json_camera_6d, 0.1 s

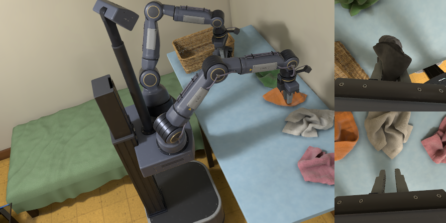R 551 -58 1624, 22 70 68, 25 63 -73, 20. L 302 -308 1900, 25 66 71, -32 75 -58, 24. Base. Camera 2201, -22 -70 -68
{"right": {"position": [0.551, -0.058, 1.624], "rotation": [0.943, -0.329, 0.037, 0.250, 0.634, -0.732], "gripper": 0.020}, "left": {"position": [0.302, -0.308, 1.900], "rotation": [0.915, 0.083, -0.396, -0.318, 0.751, -0.579], "gripper": 0.024}, "base": [0.000, 0.000, 0.000]}

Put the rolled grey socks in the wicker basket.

{"right": {"position": [0.551, -0.058, 1.624], "rotation": [0.943, -0.330, 0.037, 0.250, 0.633, -0.732], "gripper": 0.020}, "left": {"position": [0.294, -0.345, 1.935], "rotation": [0.854, 0.183, -0.488, -0.440, 0.754, -0.488], "gripper": 0.023}, "base": [0.000, 0.000, 0.000]}
